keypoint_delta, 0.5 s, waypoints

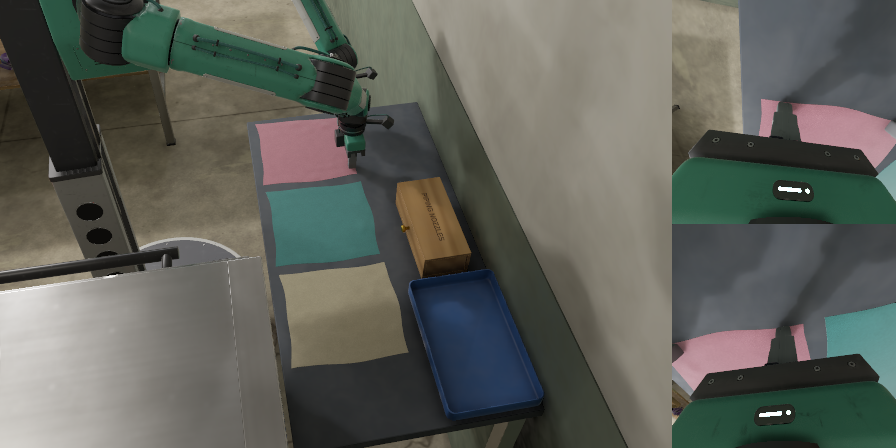R 38 1253 1315, 0 100 0, 17 0 -99, 0. L 9 1253 1488, 1 100 1, 16 1 -99, 0. Base. Camera 2126, 0 75 66, 100 0 0

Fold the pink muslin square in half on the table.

R500489501498500507500501498 L500489499501501496499500505 B500500500
